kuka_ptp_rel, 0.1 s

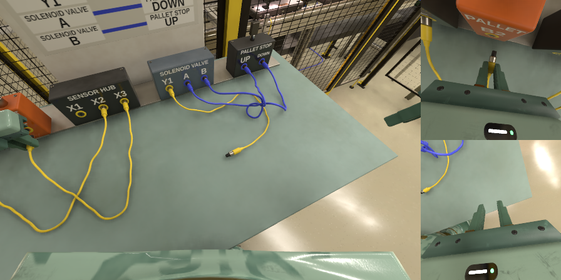R joints 125 92 -98 130 129 -108 58, 385 -384 184, 26 8 -96, 26 -97 -1, 28. L joints 126 95 -125 118 -134 88 -155, 404 490 54, 22 11 -97, 43 -90 -1, 13. Torso joints 281. Base. Head 0 57. Camera 159 0 453, 54 0 -84, 0 -100 0

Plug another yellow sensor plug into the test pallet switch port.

L: PTP_REL {A1 -0.08, A2 -0.14, A3 0.19, A4 -0.89, A5 0.43, A6 -0.22, A7 -0.71}
L: GRIP(0.0)
